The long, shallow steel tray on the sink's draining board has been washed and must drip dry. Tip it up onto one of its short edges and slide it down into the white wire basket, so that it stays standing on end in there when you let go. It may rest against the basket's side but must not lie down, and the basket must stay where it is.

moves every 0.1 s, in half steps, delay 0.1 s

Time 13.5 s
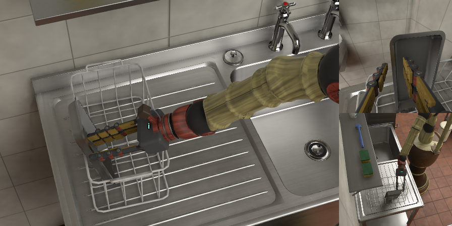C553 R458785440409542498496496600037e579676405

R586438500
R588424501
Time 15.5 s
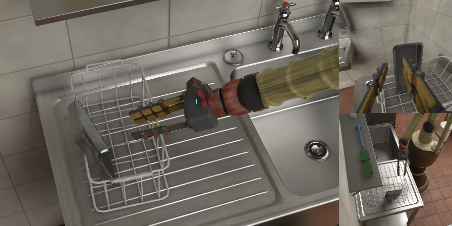C553 R484763441409542498496496600037e603659395

hold
hold
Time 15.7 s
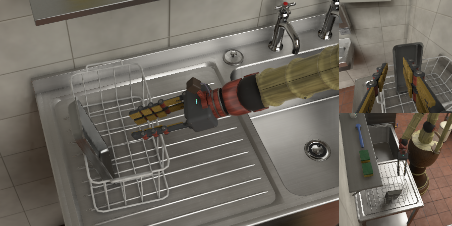C553 R484763441409542498496496600037e603659395

done
